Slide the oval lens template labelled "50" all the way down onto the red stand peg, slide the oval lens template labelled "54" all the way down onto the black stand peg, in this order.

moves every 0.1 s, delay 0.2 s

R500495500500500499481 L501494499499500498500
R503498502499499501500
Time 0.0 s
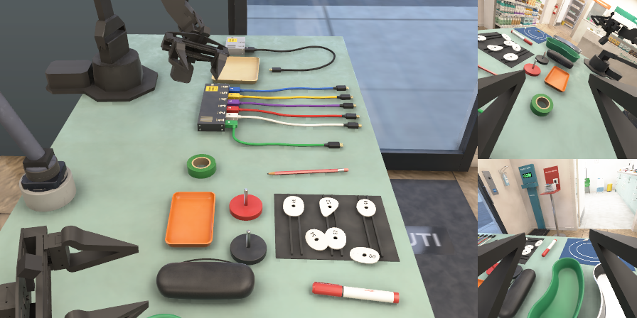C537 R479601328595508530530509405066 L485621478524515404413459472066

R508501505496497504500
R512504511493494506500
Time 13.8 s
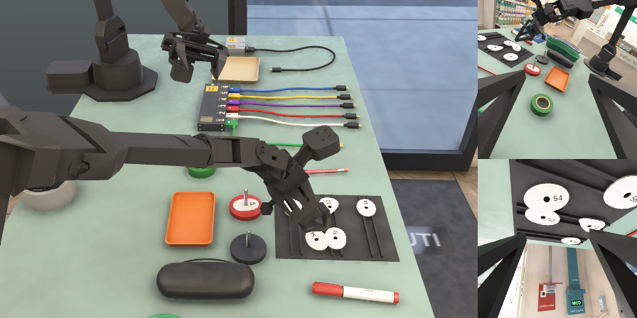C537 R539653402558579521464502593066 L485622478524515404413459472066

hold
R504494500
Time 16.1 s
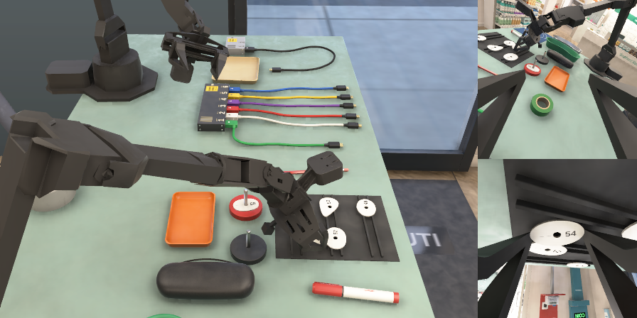C537 R538665401554582518466502594054 L485622478524515404413459472066

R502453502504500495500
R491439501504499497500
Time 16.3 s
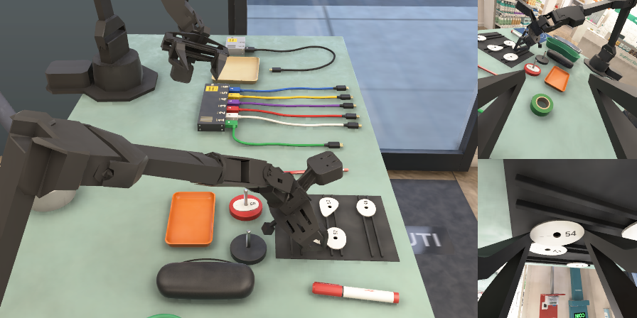C537 R538665401554582518466502594054 L485622478524515404413459472066

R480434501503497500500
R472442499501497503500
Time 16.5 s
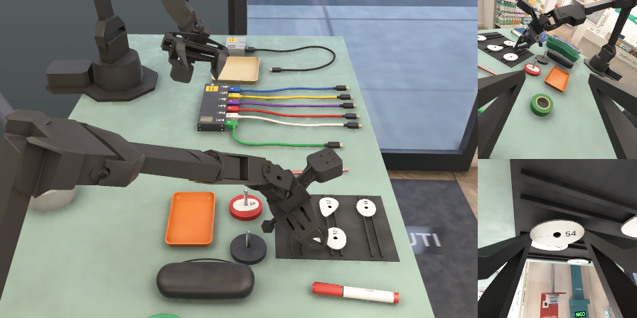C537 R538663400554582518466502594054 L485622478524515404413459472066

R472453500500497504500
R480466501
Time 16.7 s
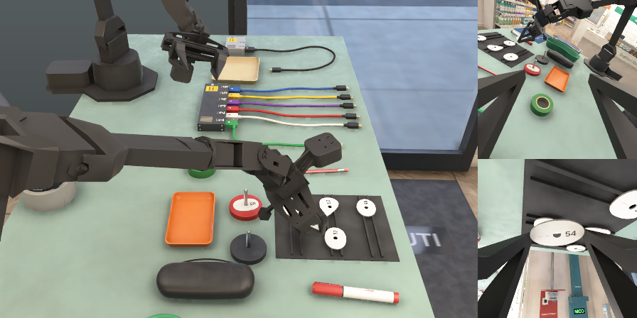C537 R536653399554582519465501594054 L485622478524515404413459472066

hold
R496481502
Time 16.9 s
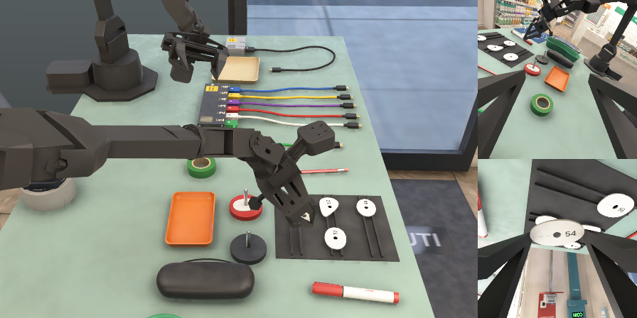C537 R531648399550585518464501593054 L485622478524515404413459472066

hold
R495483502502499498500
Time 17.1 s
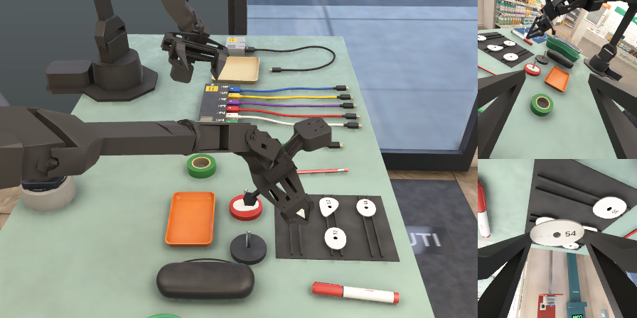C537 R530647399549585518464501593054 L485622478524515404413459472066

R484483501503497500500
R470483498504496501500
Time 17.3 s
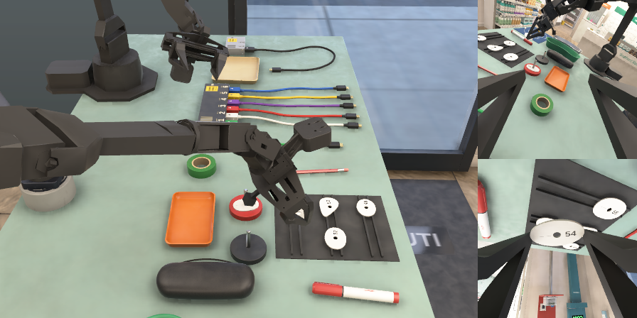C537 R529647399549585518464501593054 L485622478524515404413459472066

R457484496505495503500
R451487495505495504500
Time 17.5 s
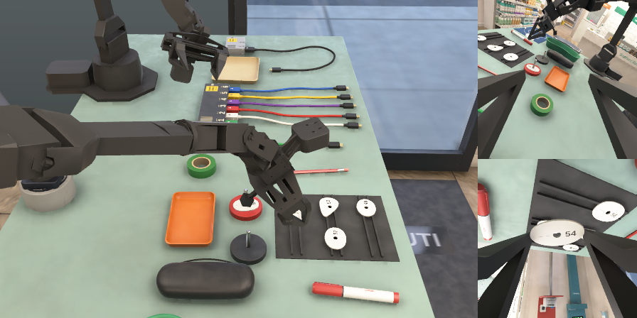C537 R527647398547586518463501593054 L485622478524515404413459472066

R453491496504495504500
R461498496502496504500
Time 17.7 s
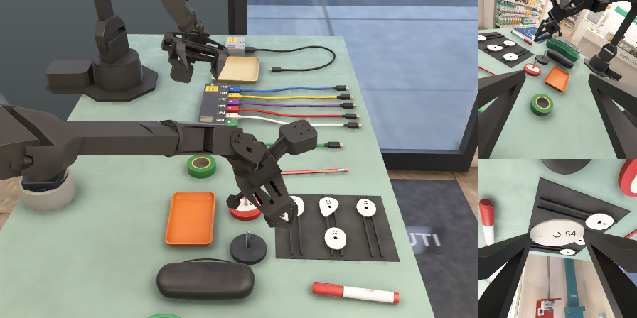C537 R520647396545587520462498592054 L485622478524515404413459472066

R473507498500497504500
R484512499499498504500
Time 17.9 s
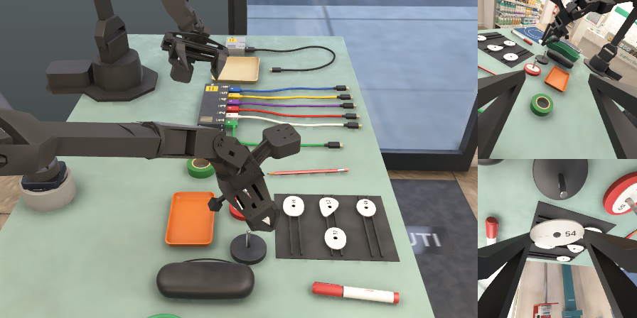C537 R513647395541589522460496591054 L485622478524515404413459472066

R492507501
hold
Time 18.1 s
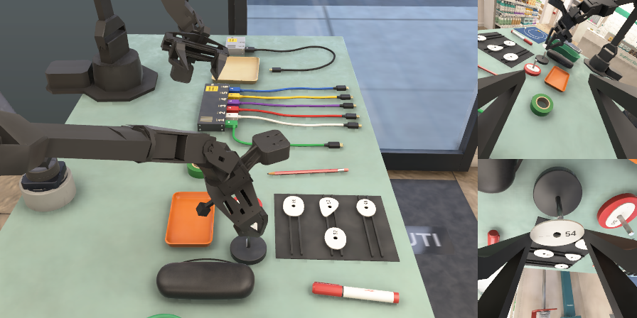C537 R509649394538590521459496591054 L485622478524515404413459472066

hold
hold
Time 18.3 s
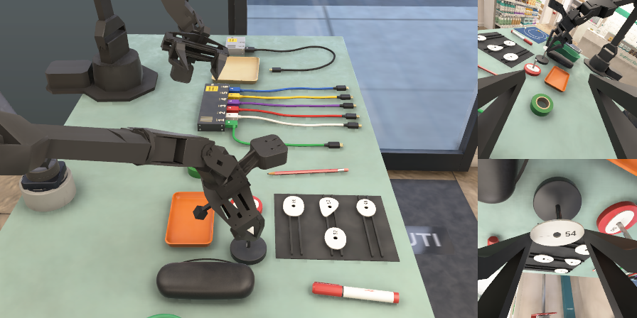C537 R508651394536591521459495591054 L485622478524515404413459472066

R502497506502498499500
R503497508503498498500
R504496508
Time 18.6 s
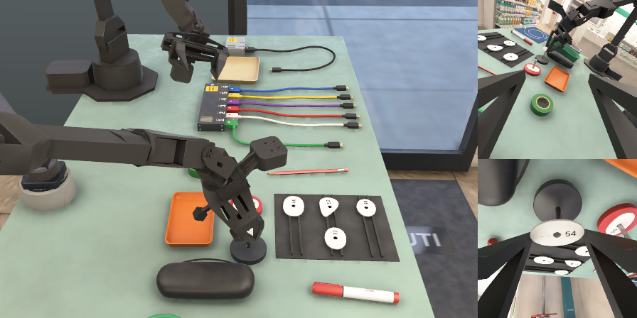C537 R508652394536591521459495591054 L485622478524515404413459472066

hold
R503494505502500498500
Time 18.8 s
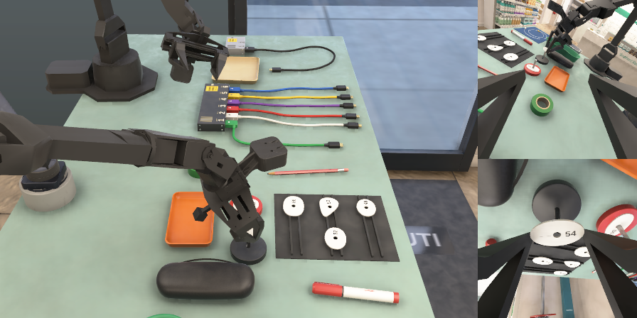C537 R507652394536591521458495591054 L485622478524515404413459472066

hold
hold
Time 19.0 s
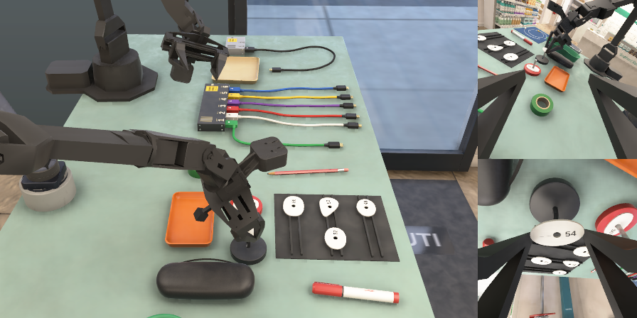C537 R508653395536591522458495591054 L485622478524515404413459472066

hold
R503494504
R503494504502499498500
R503495504501499498500
R503497504501499499500
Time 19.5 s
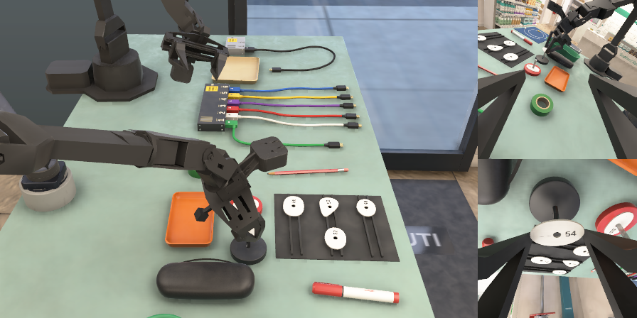C537 R508653395536590522458495591054 L485622478524515404413459472066

R502499503
R502499502
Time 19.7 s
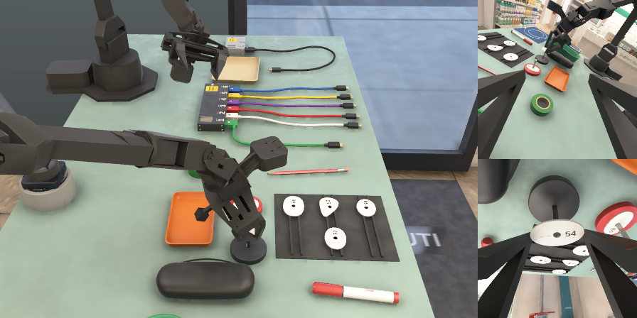C537 R508653395537590523458495590054 L485622478524515404413459472066

R502498502501500499500
R502497502
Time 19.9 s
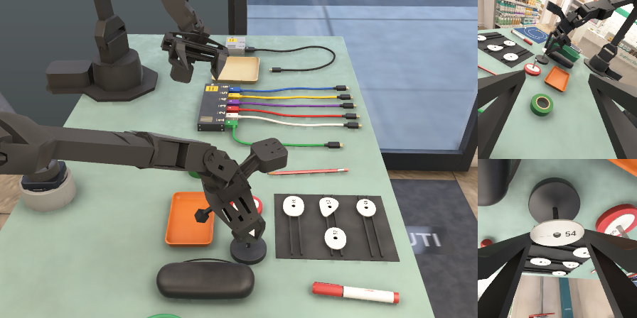C537 R508653395536591522458495590054 L485622478524515404413459472066

R502497502500500499500
hold
